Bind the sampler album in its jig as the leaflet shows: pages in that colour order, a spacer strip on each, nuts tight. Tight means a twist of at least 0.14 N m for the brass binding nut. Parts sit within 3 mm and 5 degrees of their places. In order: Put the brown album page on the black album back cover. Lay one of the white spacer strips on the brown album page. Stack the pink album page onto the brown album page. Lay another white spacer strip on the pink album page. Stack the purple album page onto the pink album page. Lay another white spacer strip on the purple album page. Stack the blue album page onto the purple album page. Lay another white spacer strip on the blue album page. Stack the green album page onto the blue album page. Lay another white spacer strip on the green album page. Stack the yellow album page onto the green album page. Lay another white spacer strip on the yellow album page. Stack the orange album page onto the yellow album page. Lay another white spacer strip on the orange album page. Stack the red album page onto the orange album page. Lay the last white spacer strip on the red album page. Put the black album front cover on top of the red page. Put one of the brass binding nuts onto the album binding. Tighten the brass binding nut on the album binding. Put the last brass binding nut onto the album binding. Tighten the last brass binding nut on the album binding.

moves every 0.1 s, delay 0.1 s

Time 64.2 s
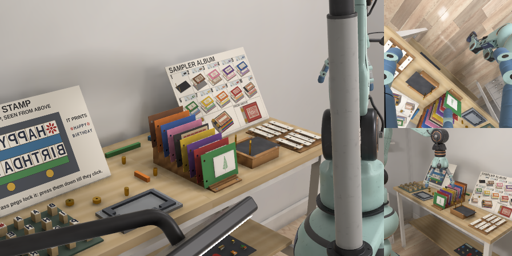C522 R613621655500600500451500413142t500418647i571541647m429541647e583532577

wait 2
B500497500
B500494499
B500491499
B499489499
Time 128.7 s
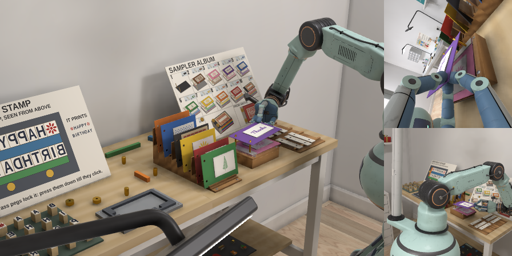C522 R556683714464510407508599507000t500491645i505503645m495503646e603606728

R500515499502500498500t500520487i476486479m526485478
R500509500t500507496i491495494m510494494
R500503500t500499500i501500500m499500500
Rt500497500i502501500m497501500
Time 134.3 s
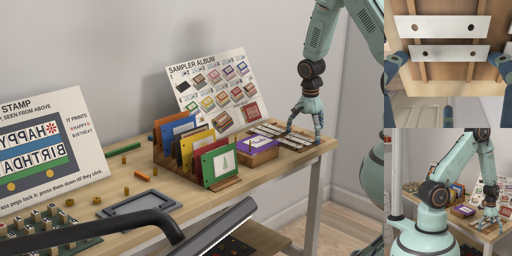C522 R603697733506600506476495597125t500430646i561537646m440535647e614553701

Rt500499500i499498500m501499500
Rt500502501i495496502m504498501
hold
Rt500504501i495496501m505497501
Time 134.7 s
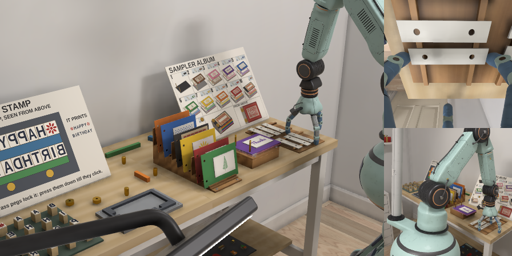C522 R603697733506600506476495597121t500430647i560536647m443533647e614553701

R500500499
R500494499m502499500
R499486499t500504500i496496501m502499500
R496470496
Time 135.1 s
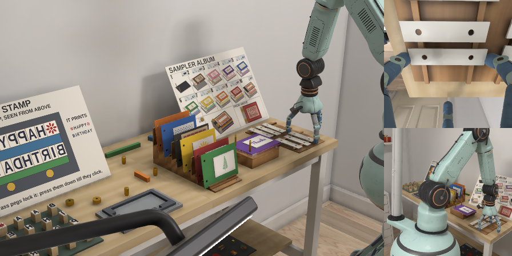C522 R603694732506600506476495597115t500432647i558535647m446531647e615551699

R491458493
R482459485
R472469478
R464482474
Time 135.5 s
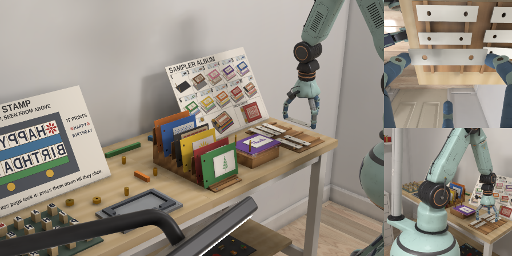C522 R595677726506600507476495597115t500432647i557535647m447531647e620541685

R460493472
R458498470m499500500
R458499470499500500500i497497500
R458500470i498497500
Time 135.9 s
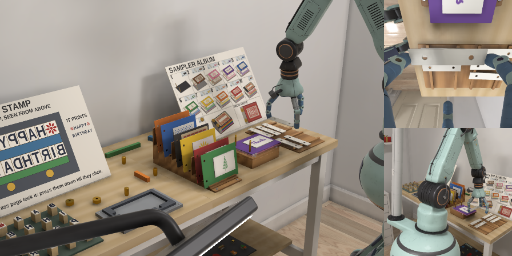C522 R577675713507600507476495597115t500432647i557535647m447530648e614542679

R458500470t500502500m499501499
R458500470i499497500m498501499
R459499470t500501500
R463499473m498501500
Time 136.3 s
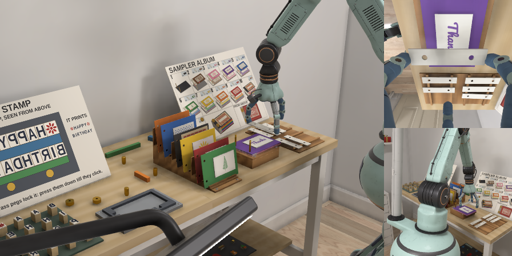C522 R558675700507600507476495597117t500432646i558535646m445531647e605545675

R469500478
R479500485i499498500
R488500491i499499501
R495500496
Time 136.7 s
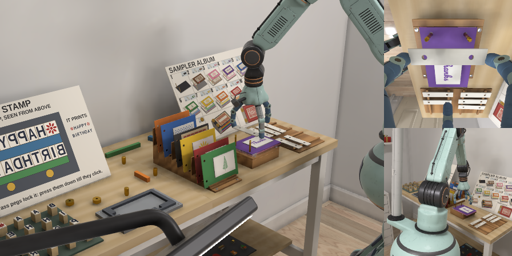C522 R548675693507600506476496597118t500432646i559535646m444532647e600548672

hold
Rt500503501i495497501m503499501
Rt500504501i494496501
Ri494496501m504498501
R498503498t500504501
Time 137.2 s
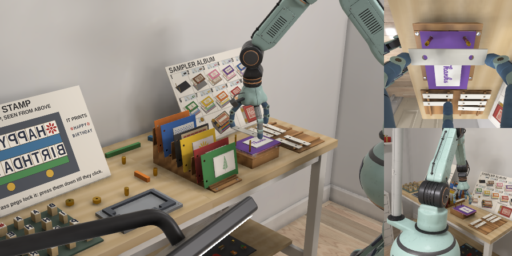C522 R548675693507600506476496597115t500432647i557535647m447531648e600548672

R496506495501500501500m502499500
R495507495i496495500
R497506497
R498505498t500503500i498496500m499501499
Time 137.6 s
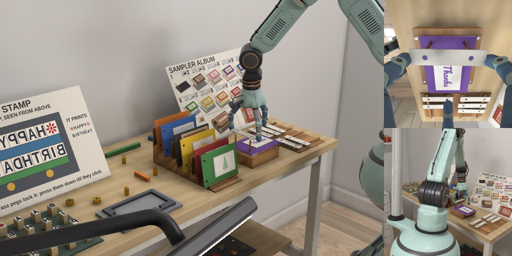C522 R546677691506600507476495597113t500432647i556535647m449530648e598549672

R499504499i500496500m498501499
R500504500t500502500m497501500
R500504500m497501500
R500503500i499497501m498501500
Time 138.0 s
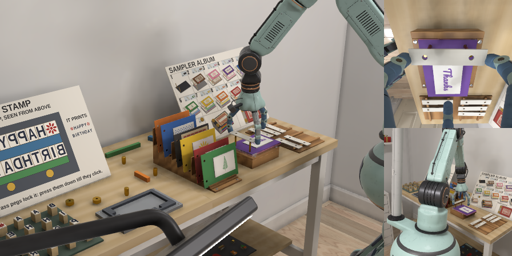C522 R546679690506600507476495597116t500432647i558535646m446531647e597550672

Ri498498501
Rt500502500i498498501
Rt500501500
hold
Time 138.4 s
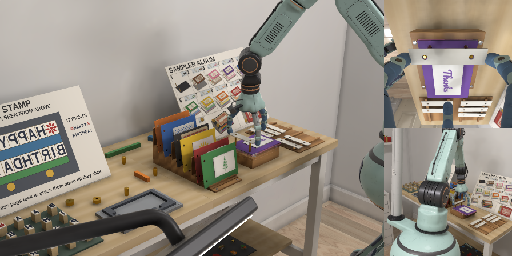C522 R546680690506600507476495597117t500432647i559535646m445531647e597550672

Rt500502501i496497501m501500500
Rt500504501i495497501m502499500
Rt500505501i495496501m503499500
R500501500500501500500t500505500m503498500
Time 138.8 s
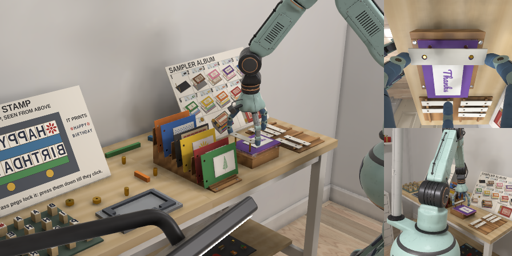C522 R546680690506600507476495597115t500432647i557535647m447531647e597550672

R500502500m501499500
R500504500t500503500i497496500m499500500
R500507500i497497500m498501500
R500517500t500502500i498497500
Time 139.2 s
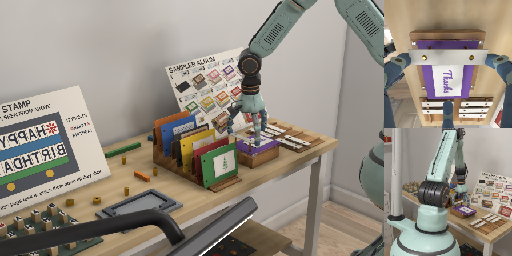C522 R546682690506600507477495597115t500433646i558535646m447530647e596551672

R500524500i498498501
R500517500t500501500i499499500m501500500
Rt500499500i501500500m499500500
Rt500497500i503501500m498501500
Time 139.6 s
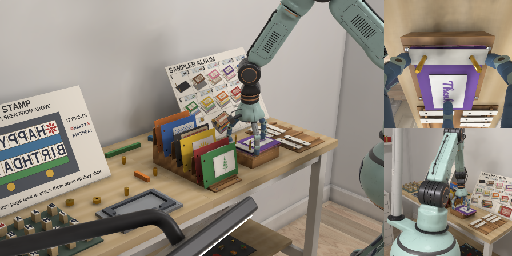C522 R546688690506600507477495597116t500432646i558535646m447531647e592555673

R500500500t500495500i504502500m496502500
Rt500493500i506503500m491505500
Rt500496500i503501500
Rt500499500m494504499
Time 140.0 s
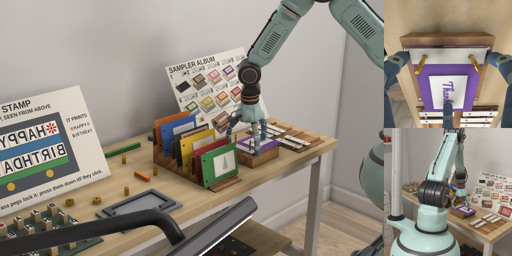C522 R546688690506600507477495597129t500426646i564538646m440534647e592555673

Rt500501500
Ri500499500
hold
hold
R501482501
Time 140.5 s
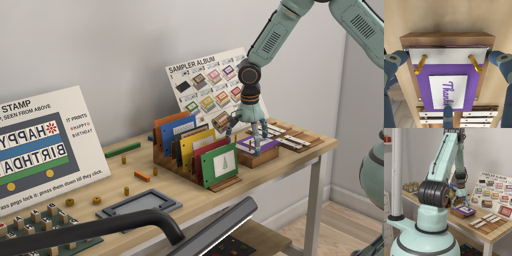C522 R546688690506600507477495597132t500426646i564537646m436537646e592555673

R501466503499500501500
R495463504496498506500
R486469505492495510500t500507500i494496500m506497500
R481478505489494512500t500513500i489493500m511494500
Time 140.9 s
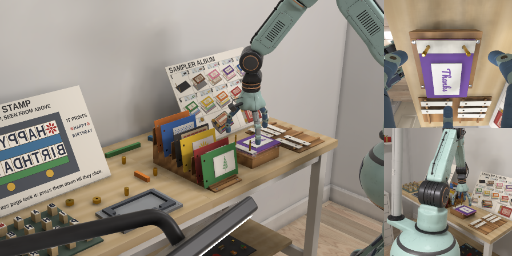C522 R544675691500600503475497597131t500426646i564537646m436537646e601547673

R479487505488495514500i489494500m511494500
R478492505489495515500t500507500i489494500m511494500
R479494504489494514500t500504500i488494500m511493500
R479495504489494514500t500504500i489493500m511493500
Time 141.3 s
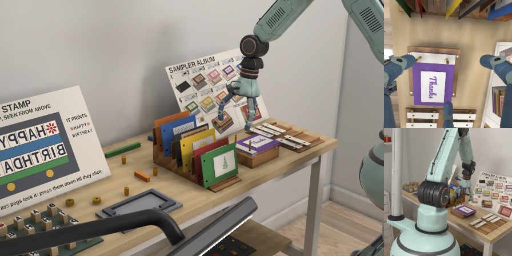C522 R533669693478596483465509593099t500440646i548528646m452528646e603547678

R478494505489494515500t500506500i489494500m510494500
R478494505489494515500t500508500i489494500m510494500
R478495504488494515500t500509500i489494500m510494500
R478495504488494515500t500509500i490494500m510494500
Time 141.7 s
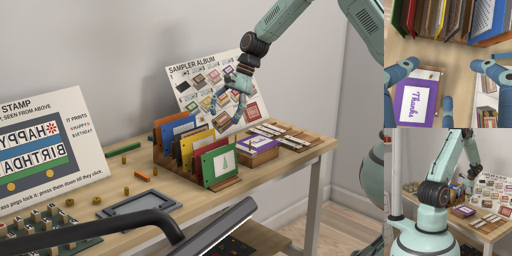C522 R524666694462586467456514589077t500447646i537522646m462522646e601552684

R478494504489495515500t500512500i490494500m510494500
R478494504489495515500t500512500i490494500m510494500
R479495504489494515500t500512500i490494500m510494500
R479495504488494515500t500512500i490494500m510494500
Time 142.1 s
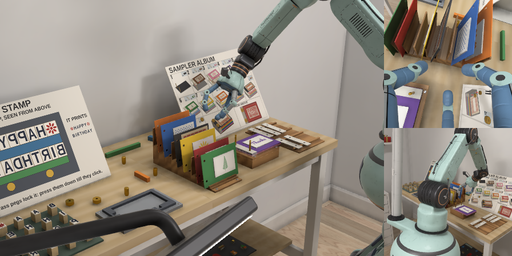C522 R514663696448569450445518582049t500461646i525514646m474515647e597560692

R479496505488494514500t500511500i492495500m509495500
R480496504490495513500t500511500i496498500m505498500
R483497503492496511500t500511500i497498500m504498500
R489498501494497508500t500502499i495497498m505497498
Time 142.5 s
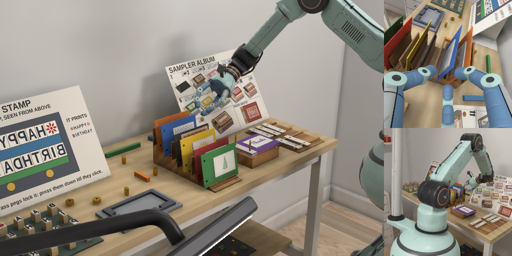C522 R504661697441549436435518574026t500475646i517510646m483510647e591571699

R494499501496499505500t500510495i483490491m517490491
Rt500503499i497498498m503498498
Rt500512496i489494494m511494494
R500500499t500517492i483491487m518490487
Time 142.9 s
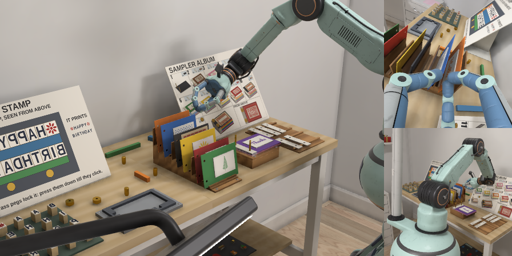C522 R502660698439542433432517572006t500484644i507504642m493504642e590574700

Rt500497502i504503503m496503503
Rt500493505i510507506m490507505
Rm490507505
R498505497i506504503m494504503
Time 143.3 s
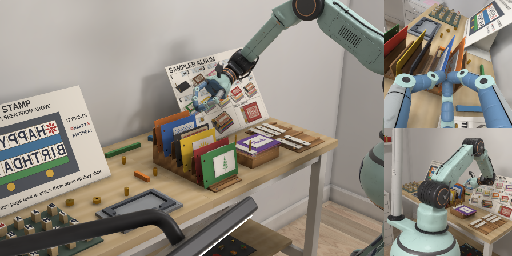C522 R502660697439542433433517572012t500484646i512506645m489506645e590573700

R493513491
R491517487500499500500
R492515488
R495510493
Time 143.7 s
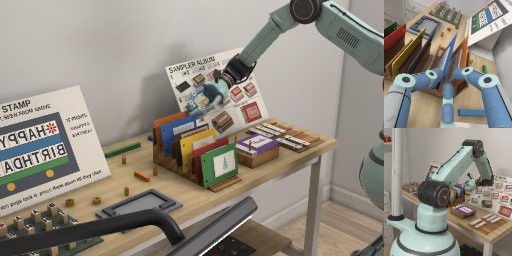C522 R499665693440542432432517571019t500483647i515508647m485509647e587578699

R498504497
hold
hold
Rt500505500i495498500m505497500
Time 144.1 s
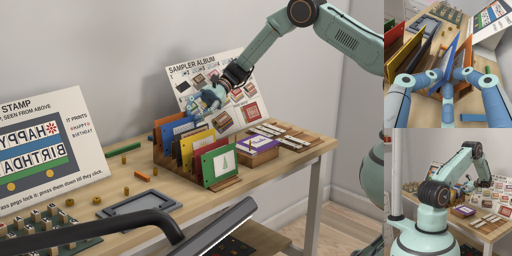C522 R498667692440542432432517571018t500483647i515508647m485509647e586578699

hold
Rt500505500i495497500m505497500
Rt500505500i495497500m505497500
Rt500501500i495497500m505497500
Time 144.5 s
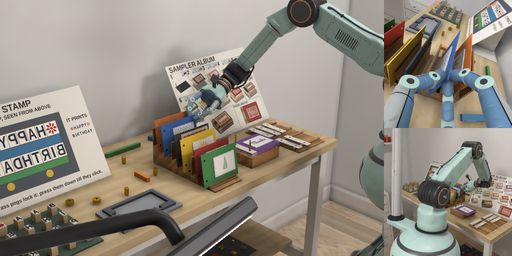C522 R498667692440542432432517571007t500488647i510506647m490505647e586578699

Ri495497500m505497500
Rt500502499i498499499m502499499
Rt500514494i486492490m515492490
Rt500524486i474485477m526485477
Rt500529479i468481468m533481467
Rt500528480i469482470m532482469
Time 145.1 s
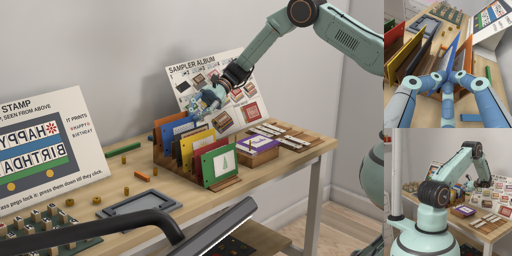C522 R498667692440542432432517571000t500491646i505503645m495503645e586578699

Ri469482470
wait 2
R503490507
R508480513
R517473522t500527481
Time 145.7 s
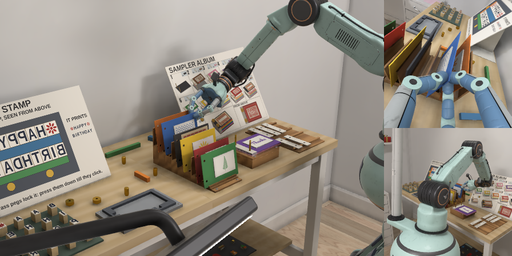C522 R501661696440542432432517571000t500492646i505503645m495503645e588576699

R525472529499500500500
R531479534
R535489536
R537496537
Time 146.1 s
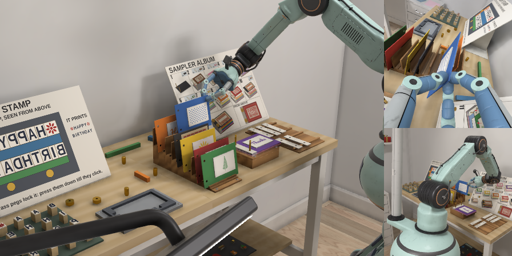C522 R513654709439542432432517571000t500492646i505503645m495503645e597570705

R537499535499500499500
R535502527495500494500
R531505518490500489500
R524506510488500487500
